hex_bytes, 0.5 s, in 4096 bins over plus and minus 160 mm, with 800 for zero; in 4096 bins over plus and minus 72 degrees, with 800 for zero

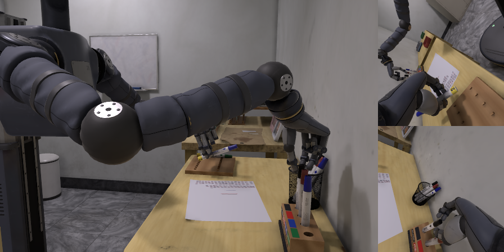R 247 201 680, 6 100 4, 83 -7 55, 24, tips 15 28 124, 24 66 125, 6 67 125, -10 41 59, -22 41 53. L 71 274 1077, 37 92 -12, 26 2 96, 11, tips 15 -34 124, 23 -60 125, 6 -60 125, -10 -43 56, -22 -41 51. Base. Camera 354, 0 16 99, 100 0 0

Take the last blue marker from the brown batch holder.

9FF7D86398458D16E2B6F8008008008008008008008008008027EF84D8017F98316B72918BD831604856FFF800800800800800800800800800800800800800800800800800800
